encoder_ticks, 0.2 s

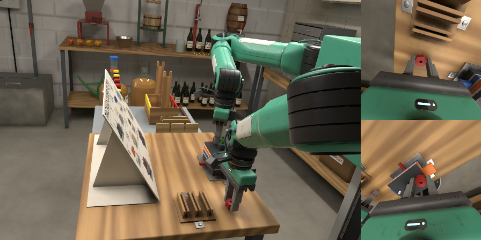R joints 86 56 -99 135 -100 83 102, 399 -213 94, 0 0 -100, -37 -93 0, 30. L joints 99 16 -122 118 82 -61 109, 417 34 22, 1 2 -100, 14 -99 -2, 30. Torso joints 662. Camera 708 642 529, -18 -90 -39, -98 15 10
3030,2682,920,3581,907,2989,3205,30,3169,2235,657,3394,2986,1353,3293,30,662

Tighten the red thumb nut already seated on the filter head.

3011,2682,942,3581,903,3000,3523,0,3168,2235,656,3394,2984,1354,3294,20,663
